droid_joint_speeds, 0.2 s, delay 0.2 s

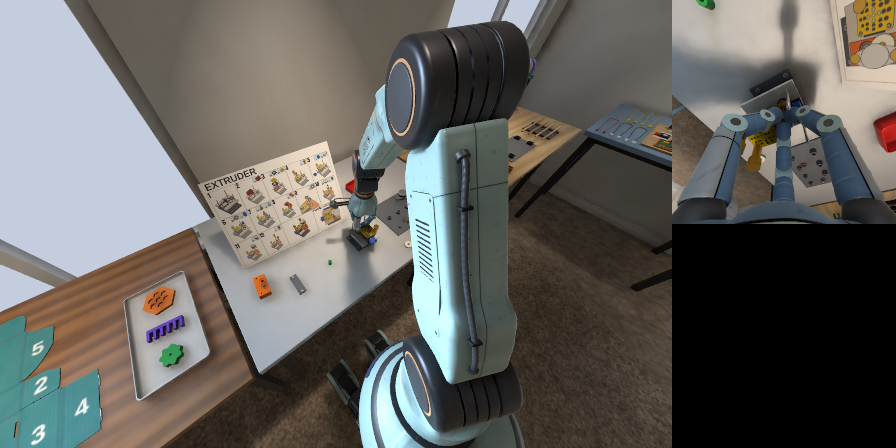R joints 25 21 114 8 36 26, 379 -184 861, 1 0 -100, 55 -84 0, 3, tips 0 -10 146, 8 4 146, -8 4 146. Torso joints 221. Base. Head -36 51. Camera 37 165 1463, 51 -37 -78, -59 -81 0

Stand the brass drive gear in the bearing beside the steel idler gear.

[0.00, 0.00, 0.00, 0.00, 0.00, 0.00, 0.97, 0.000, -0.041, 0.015, 0.053, 0.031, 0.029, -0.049, 0.031, 0.025, 0.000, 0.000, 0.000, 0.00, 0.00, 0.00]
